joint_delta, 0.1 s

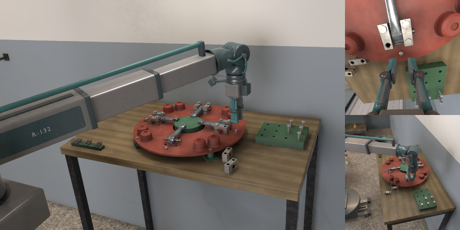R joints 31 94 189 185 0 -94 67, 759 -433 913, 0 0 -100, 99 -14 0, 22. Torso joints 597. Camera -374 -805 1468, 80 44 -41, 45 -89 -9

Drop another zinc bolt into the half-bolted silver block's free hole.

R536497534534500508577500
